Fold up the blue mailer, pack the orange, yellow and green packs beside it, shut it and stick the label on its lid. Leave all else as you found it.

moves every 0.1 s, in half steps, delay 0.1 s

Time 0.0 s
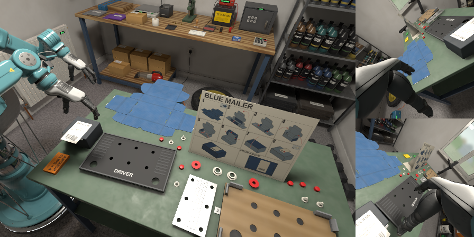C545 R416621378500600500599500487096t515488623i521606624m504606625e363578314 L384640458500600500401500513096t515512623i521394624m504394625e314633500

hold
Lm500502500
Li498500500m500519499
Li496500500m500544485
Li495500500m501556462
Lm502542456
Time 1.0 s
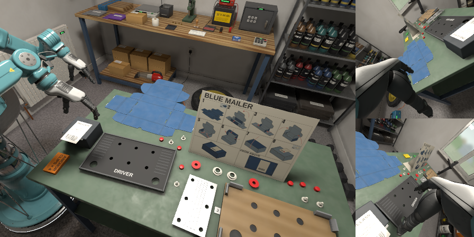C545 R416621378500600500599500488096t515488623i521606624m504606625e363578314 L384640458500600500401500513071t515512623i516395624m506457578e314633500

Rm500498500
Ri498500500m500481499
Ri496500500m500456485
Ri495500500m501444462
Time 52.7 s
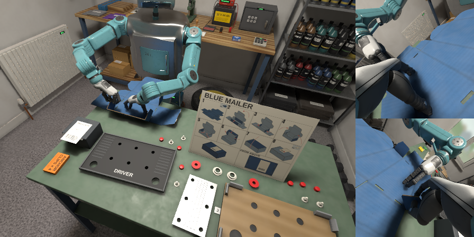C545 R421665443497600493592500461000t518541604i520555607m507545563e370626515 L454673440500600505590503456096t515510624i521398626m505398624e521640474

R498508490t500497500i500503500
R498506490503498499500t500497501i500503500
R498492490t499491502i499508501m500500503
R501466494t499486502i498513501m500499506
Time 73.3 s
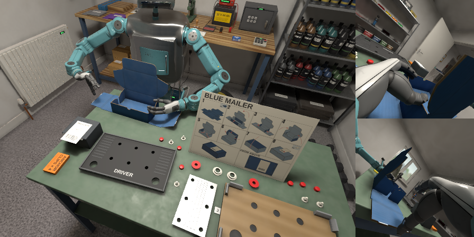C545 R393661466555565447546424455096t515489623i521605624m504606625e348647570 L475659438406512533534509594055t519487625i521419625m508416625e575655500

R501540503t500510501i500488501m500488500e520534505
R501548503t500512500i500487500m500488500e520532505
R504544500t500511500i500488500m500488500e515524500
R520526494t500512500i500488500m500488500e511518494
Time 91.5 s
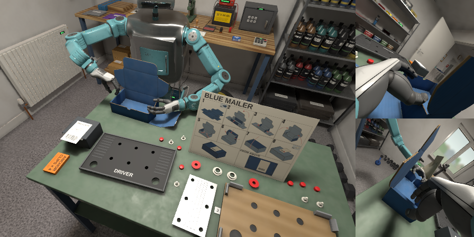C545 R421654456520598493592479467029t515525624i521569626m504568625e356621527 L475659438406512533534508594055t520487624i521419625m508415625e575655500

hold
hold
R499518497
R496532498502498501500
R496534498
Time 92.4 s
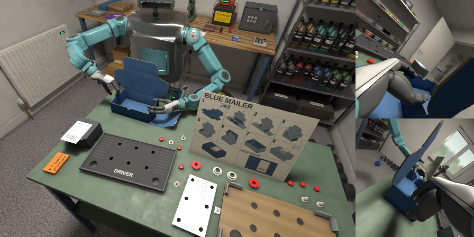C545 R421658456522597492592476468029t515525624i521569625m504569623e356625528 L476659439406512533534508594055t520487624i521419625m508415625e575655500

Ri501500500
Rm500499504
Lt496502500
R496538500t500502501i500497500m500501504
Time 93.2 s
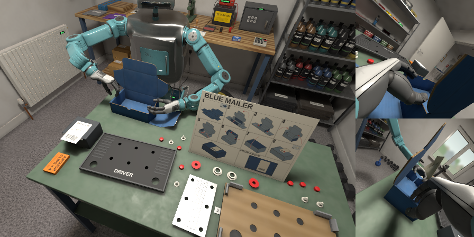C545 R422656455519598494592480467024t515528625i522565626m504568625e359622523 L475659438406512533534508594053t519486624i521419625m508417625e575654500

R583494439521498525500t500504500m500495500e603452406 L500484500
R576516445520500523500t500505500m500495500e607468420 L506470496
R546556466511500514500t500505500m500495500e571506456 L535470485t499501500i500499500
R517588488t500505500m500495500e527536488 L565478477500500500500t499501500
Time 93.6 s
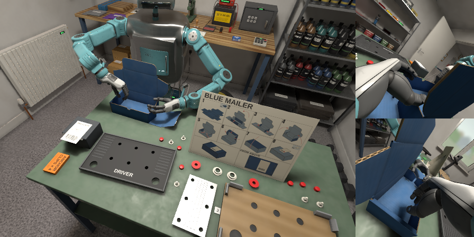C545 R437656445504600509594499467016t515534625i522567626m504563625e379616507 L477655438406512533534506594054t516488624i521419625m504418625e578650499

R500582500t500505500m500495500 L564490476489502499500e509504515
R498554499t500505500m500495500 L544494481478504496500e496514509
R498526499t500505500m500495500 L527498488468506494500e491512500
R500512500t500505500m500495500 L518498490464508492500
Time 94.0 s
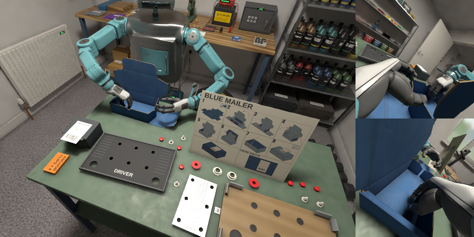C545 R438671444503600509594500467007t515539625i522567626m504557626e380622508 L489652434407518533536516592055t515488624i521418625m504418625e579651501

R500510500m500494500 L515496491461508493500
R500518500t500507498i499494499m500498499 L515496491461508493500
R500530500t500501500i500496500m500498500 L515498491463506494500
R502534501i500494500 L515496491463506494500
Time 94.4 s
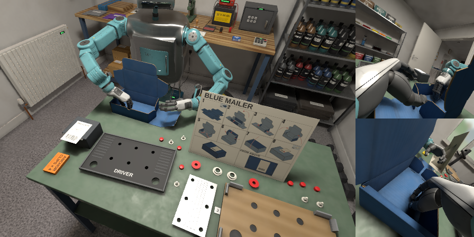C545 R438673444503600508594500467000t516545624i521564625m504551625e380624508 L492652432410532531542538582055t515488624i521418625m504418625e577653500

R499534502502500501500i500495500 L515498491462508491500
Ri500494500 L516498490462508491500
R497536503i500494500 L514498489463508494500
Ri500494500 L513498491463506494500
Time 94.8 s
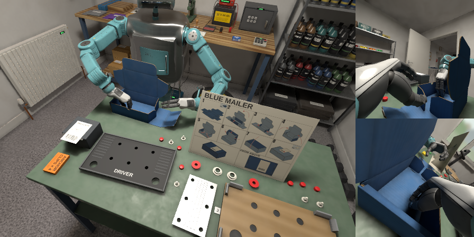C545 R438673444503600508594499467000t516544625i521558626m504549624e380624508 L496651430414545525549557566055t515488624i521418625m504418625e574653498

Ri500494500 L513498491461506493500
Rt500504498i499495498m499500500 L515498491462508491500
Rt500512495i499491496m500497499 L515498491464508492500e498490490
Rt501519492i499487494m500495498 L515498491464508492500e500490491
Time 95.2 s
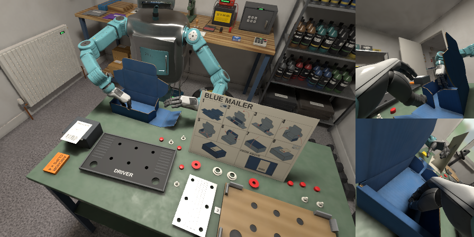C545 R438673444504600508594499467000t516543625i521554626m504549625e380624508 L499651429418555515555570545055t515488624i521418625m504418625e573652496

Rt503528486i499482492m501492496 L515498491461508493500e497494492
L514498489461506493500e497496492
L514500489463506494500
R498534499 L515502491466508493500
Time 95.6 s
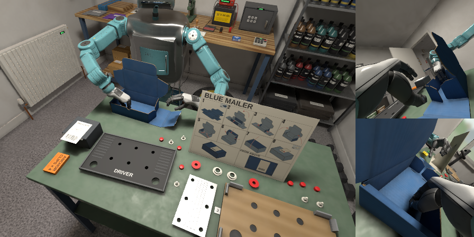C545 R438673444503600508594499467000t514545624i517553625m504546623e380624508 L502650427421562502561576521055t515488624i521418625m504418625e573651495

L510500492474506495500
L505500494484502497500
hold
hold
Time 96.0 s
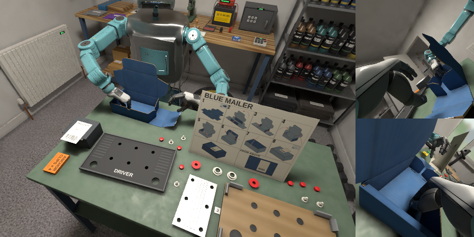C545 R438673444504600508594499467000t515545624i517553625m504546623e380624508 L504650426423564494564577506055t515488624i521418625m504418625e572651494

hold
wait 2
L503504495
hold
hold
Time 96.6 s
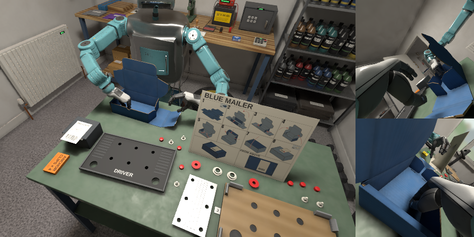C545 R438673444504600508594499467000t515545624i517553625m504546623e380624508 L505650426423564494564577506055t515488624i521418625m504418625e572651494

hold
Lt500501500i500499500
Lt500506501i500493501m500496501
Lt500514501i500486501m500488501
Lt500518500i500480499m500481501
Lt500518498i500486499m500480500
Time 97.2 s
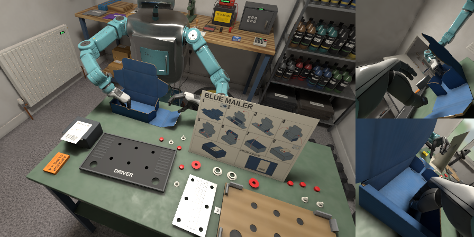C545 R438673444504600508594499467000t515545624i517553625m504546623e380624508 L505650426423564494564577506074t515498625i521407627m504410626e572651494

Li500491498m500487499
Rt503526487i503483492
Rt503525486i503484492
Rm500496497
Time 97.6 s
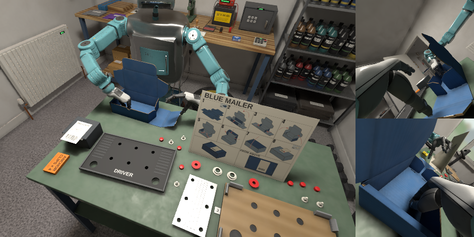C545 R438673444504600508594499467000t515545624i516553625m504546623e380624508 L505650426423564494564577506096t515512623i521395624m504394626e572651494

L476506495500504496500t500491501i500506501m500505500
L436510495500510491500t500485501i500512501m500511500
Rt503523488i496487494 L404516498501514489500t500485501i500512501m500512500
L397522503500510491500t500488500i500511500m500512500
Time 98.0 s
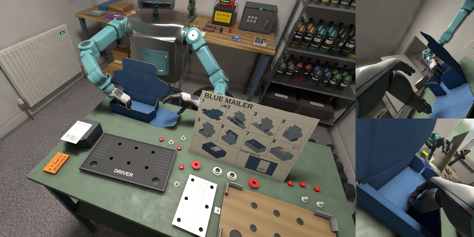C545 R438674444504600508594499467000t514549621i524550623m503545622e381624508 L496651426426567497567574503083t515501624i521404626m504401625e566651489

Rt504521490 L402524508498506495500t500489500i500511500m500512500e456508482
Ri497487495 L409526511499502497500t500494500i500510500m500512500
Rt505521490i497487494 L423522513t500495500i500504500m500505500
L444516516t500501500i500499500
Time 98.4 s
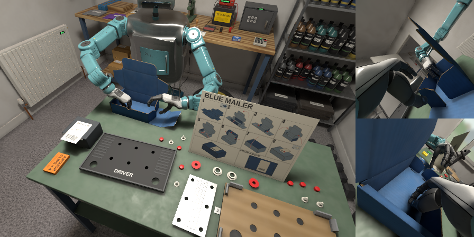C545 R439674444504600508594499467000t513550622i522549624m503546622e381624508 L476656428428570500570572500058t515490624i521417626m504416626e557654487

Rm502495498 L458510514t500493500i500503500m500501500
Ri499486493 L462508511t501486499i500508499m500504499
L488508503t501485498i500509499
L534504489t500503500i500499500m500501500
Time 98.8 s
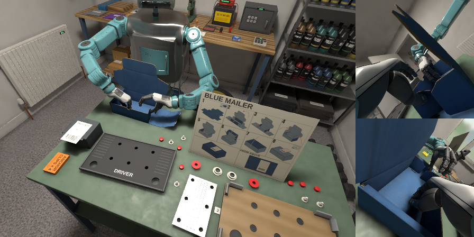C545 R438674444504600507594499467000t515551622i523549623m505547622e381624508 L467658431428570500570572500047t516482624i521421625m504418625e555656487

Ri495489495 L571500480t499510501
Ri494491495 L589498479t499510501
Ri496490495 L597494485e547480508
Ri499488494 L603490486e550476510
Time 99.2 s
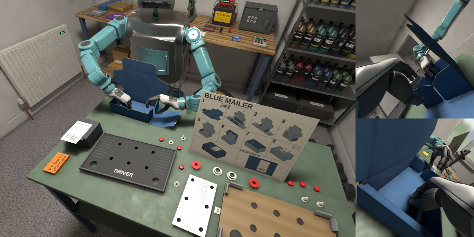C545 R439674444504600508594499467000t514552621i521548623m504547622e380624508 L482657428428570500570572500054t515487625i521419626m504418625e562653489

L605490487500496504500e547482517
Ri497490495 L605496487501490512500e545494527
Ri499488494 L583500487501488512500
L544502490
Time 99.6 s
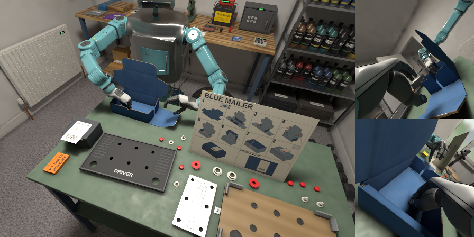C545 R439674444504600508594499467000t514553621i521548623m504546622e380624508 L505655426425566496566575503054t515488624i521419626m504418625e572651494

L511502494
Ri497490495 L499502497500500500500
hold
Ri498489495
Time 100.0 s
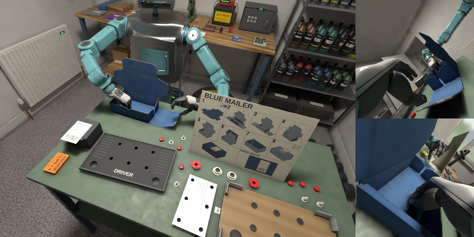C545 R439674444504600508594499467000t514553621i521548623m505544621e381624508 L508655426424565495565576504054t515488624i521419626m504418625e572651494

hold
Rm500501503
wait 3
L501518494
L503534493
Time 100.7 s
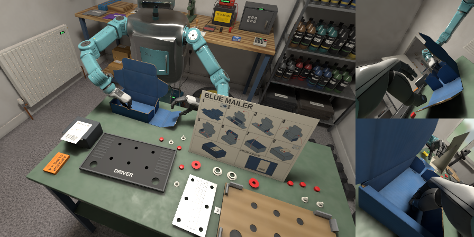C545 R439674444504600508594499467000t512553621i519548623m505541618e381624508 L508655426424565495565576504054t515488624i521419626m504418625e572651494

L506542492
L503542493
L487536499
L470522508
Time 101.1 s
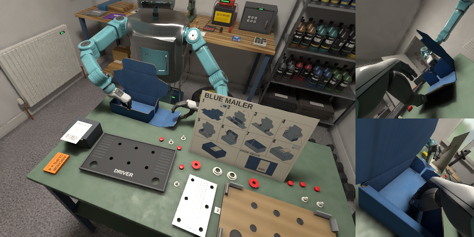C545 R439674444504600508594499467000t512553621i519548623m505541618e381624508 L508663425424564495564576504054t515488624i521419626m504418625e569654494

L459484512501502498500
L456446510500504496500
L452428509500506491500
L447430511501510489500e498466471
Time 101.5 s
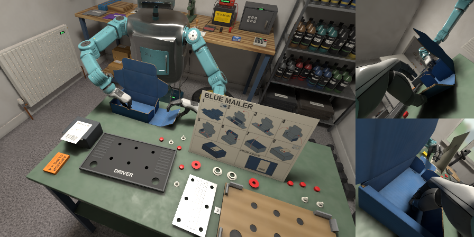C545 R439674444504600508594499467000t512553621i519548623m505541618e381624508 L500657428425566496566575503055t515489624i521419626m504418625e570653493

L440436512501518487500
L431446512501524487500t501498500
L421458514500528487500
L417470517500526487500t500497500
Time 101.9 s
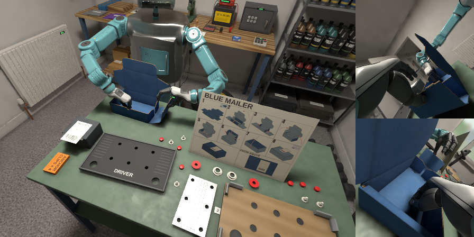C545 R439674444504600508594499467000t512553621i519548623m505541618e381624508 L487644432432573507573568493056t515489624i521419626m504418625e562645483

L416482519498522486500t500497500
L420494520498516486500
L428502518497508488500
L447508515498502490500t499498500
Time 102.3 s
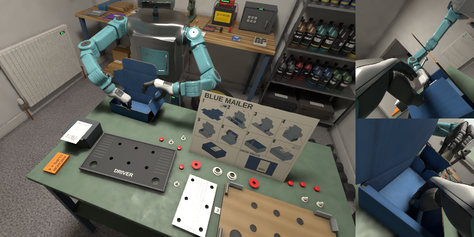C545 R439674444504600508594499467000t512553621i519548623m505541618e381624508 L470641437442580515578560481054t516488624i521419626m504418625e551641477

L504514500498496495500e516498503
L565518484499492497500e551498514
L598522474501490498500
L599522475501492498500
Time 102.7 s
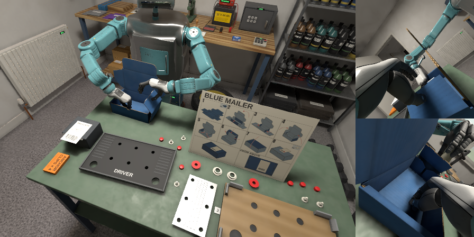C545 R439674444504600508594499467000t512553621i519548623m505541618e380624508 L475643436445583511581556483052t515486624i521419626m504418625e558641479

L598522474501492498500t500501500
L598522474500490496500
L598520474500490496500
L596520474500492496500t500501500
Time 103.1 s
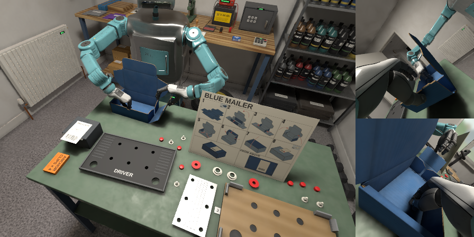C545 R439674444504600508594499467000t512553621i519548623m505541618e380624508 L497647432446584507583554488053t515487624i521419626m504418625e568641484

L596522474502492496500e536484517
L588522477501492498500e531486514
L551532484500494504500e516502514
L512542492500498509500
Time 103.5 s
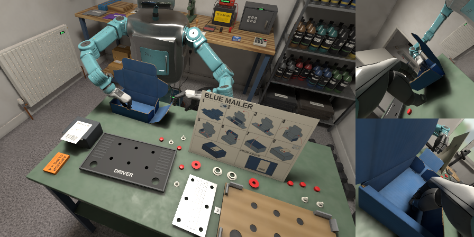C545 R439674444504600508594499467000t512553621i519548623m505541618e380624508 L516651427446584504584554493053t515487624i521419626m504418625e574639488

L493548497501500512500
L486544498503500512500
L474530499501500512500
L460510501500500509500
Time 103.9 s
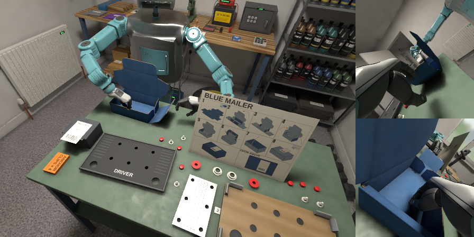C545 R439674444504600508594499467000t512553621i519548623m505541618e380624508 L514660427439579505579561494053t515487624i521419626m504418625e572644489

L448490503501506503500
L440480501501510498500
L432486500500516504500
L428500498503518512500
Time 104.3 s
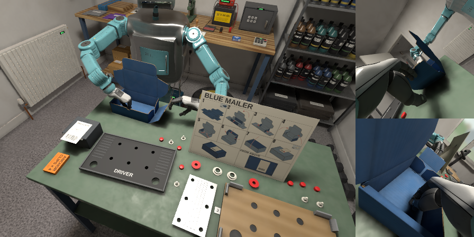C545 R439674444504600508594499467000t512553621i519548623m505541618e381624508 L503657428437578508577563490053t515487624i521419626m504418625e565645485

L425512501504520515500
L426516503503520512500
L436514506502516505500
L446514508500512500500
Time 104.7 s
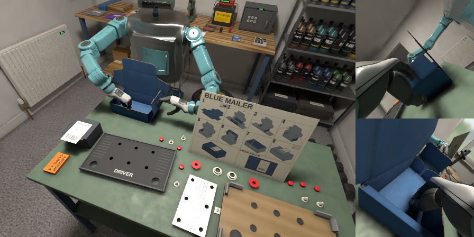C545 R439674444504600508594499467000t512553621i519548623m505541618e381624508 L488658430432571519568571481053t515487624i521419626m504418625e552646479

L456516509497508492500
L464518507496504485500e495496496
L471522506495500482500e503496499
L475528506494500480500
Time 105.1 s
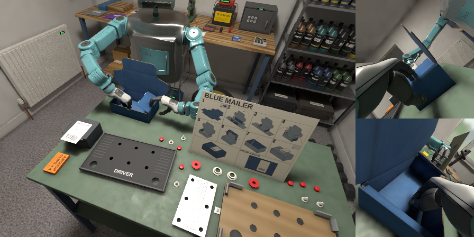C545 R439674444504600508594499467000t512553621i519548623m505541618e381624508 L480660432437575520571566476053t515487624i521419626m504419624e549646478

L475520506491500472500
L475510506489498466500
L484504501494498475500i500502500
Lm500502501
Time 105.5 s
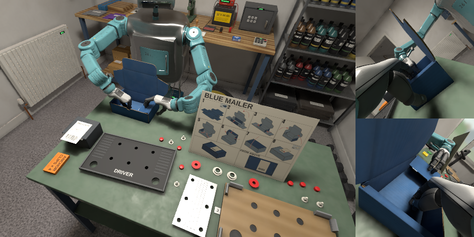C545 R439674444504600508594499467000t512553621i519548623m505541618e381624508 L475663434453587515582550473055t515487624i521417625m504417625e549644477

Li500502500
hold
Li500502500m500502500
L491504500495500487500
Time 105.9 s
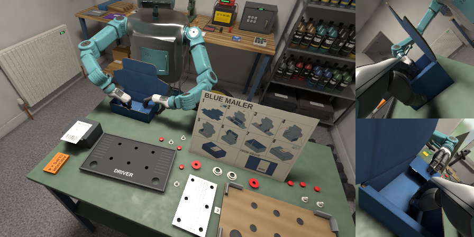C545 R439674444504600508594499467000t512553621i519548623m505541618e381624508 L475663434454588515583548473054t515487624i521418626m504418626e549643477

L479502503491498472500
L474500504489496466500
L477500503492496470500m500501499
L487502500496498480500
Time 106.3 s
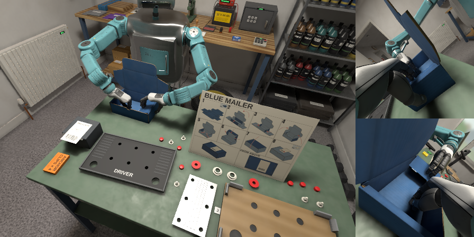C545 R439674444504600508594499467000t512553621i519548623m505541618e381624508 L472663435471595509591530472053t515487624i521420625m504419626e547639475

Li500499500
hold
hold
L502510496499500493500t501496500i500505500
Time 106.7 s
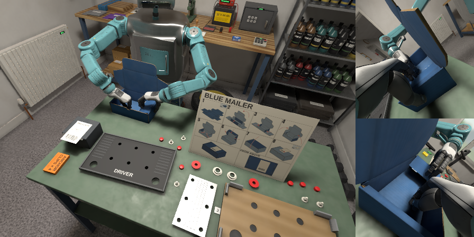C545 R439674444504600508594499467000t512553621i519548623m505541618e381624508 L471662435477597507593524472053t514487624i521419625m504419625e547638474

L503514497497500488500t501490500i500511500m500500501
L503516497496500485500t501488500i500512500
L503514495495500487500t500499500i500501500
L502514496497500488500t501496499i500502499m500502499
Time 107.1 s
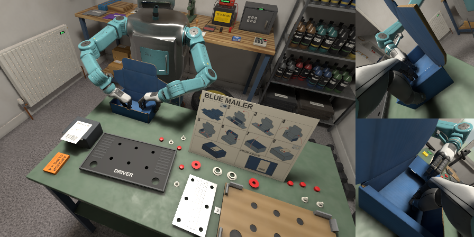C545 R439674444504600508594499467000t512553621i519548623m505541618e381624508 L472665435485599505595516471043t515481625i521426626m504419626e546637474

L502514496497500488500
L503514495497500488500t500494499i500505499m500505499
L503514495496500489500
L504514495498500490500
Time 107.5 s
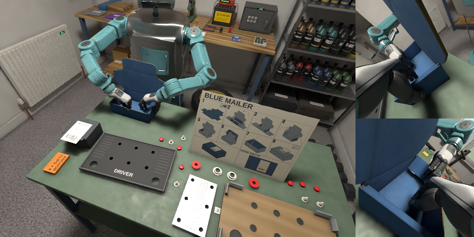C545 R439674444504600508594499467000t512553621i519548623m505541618e381624508 L473667435494600502596507471037t515477624i521427625m504423625e545636473

L504512495498500490500t500497500i500504500m500502500
L504512495499500493500m500502500
L502508496498500495500t500498500i500504500m500502500
L502506496t500497499i500504499m500502500
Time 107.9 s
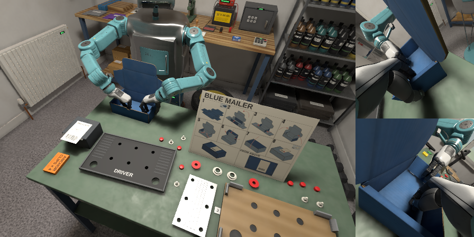C545 R439674444504600508594499467000t512553621i519548623m505541618e381624508 L474668434499600500596501471032t515474624i521430625m504426625e545635473

L500504496501500498500m500502500
Li500504500m500502500
Lt500499500
Lm500501500
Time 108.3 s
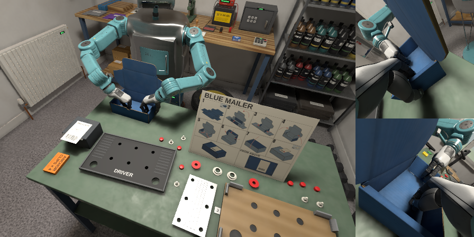C545 R439674444504600508594499467000t512553621i519548623m505541618e381624508 L474669434500600500596500471027t515472623i521431625m504428625e544635473

R499502497500500500500 Lt500499500i500504499m500501500
Lt500498500m500502500
Ri500488494 Lt500497500i500505499
Lt500496500m500502500
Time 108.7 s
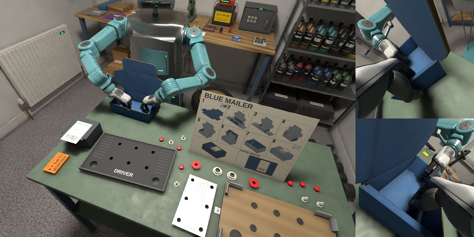C545 R439674444504600508594499467000t512553621i519548623m505541618e380624508 L474669434500600500596500471025t516471623i521433625m504430625e544635472

R500504500 Lt500494499i500505499m500502500
R498508499t504516491i497491495 Lt501492498i500505499m500503500
R495518502502500501500t501508495i497497498m499502502 L501502503t501491498i499506499
R492528503501502503500t499500499i498502501m499505504 Lt501491498i499507499m500503500
